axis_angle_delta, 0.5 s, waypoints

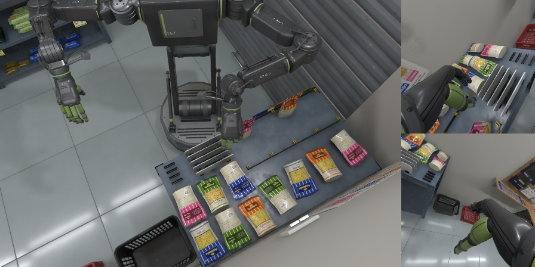R 401 -379 244, -1 1 -100, 98 19 -1, 96, tips 15 -12 123, 21 106 124, 4 106 125, -13 107 122, -28 104 102. L 524 158 186, 1 0 -100, -100 2 -1, 39, tips 15 -21 124, 23 -75 126, 6 -75 126, -10 -41 66, -22 -39 60. Base. Camera 915 100 1170, -39 -4 -92, 1 100 -4

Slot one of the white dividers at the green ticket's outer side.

right position: 0.0 -0.1 0.0; thumb: 0.0 0.0 0.0; index: 0.0 0.0 0.0; middle: 0.0 0.0 0.0; ring: 0.0 0.0 0.0; little: 0.0 0.0 0.0
left position: 5.7 -4.1 -7.7; rotation: 0.01 -0.03 1.00 25.4; gripper: 0.4; thumb: 0.1 -1.7 -0.3; index: 0.0 1.6 -0.2; middle: 0.0 1.6 -0.2; ring: 0.0 0.0 -0.1; little: 0.1 0.0 -0.1
base: 0.0 0.0 0.0
